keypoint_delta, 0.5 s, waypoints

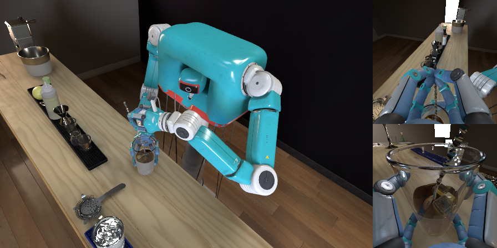R -99 705 602, 14 20 -97, -72 69 4, 101, tips 0 -62 123, 61 0 123, 0 52 123, -50 0 123. L -140 525 628, -85 27 44, 15 -68 71, 1, tips 0 7 122, 8 0 122, 0 -7 122, -8 0 122. Camera 1821, 5 65 75, 100 -8 0

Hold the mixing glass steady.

R499500500490509501512489498t499507502i487507501m494482499r518506498 L504505485500502497501496504t500493497i489500493m500510494r511500494
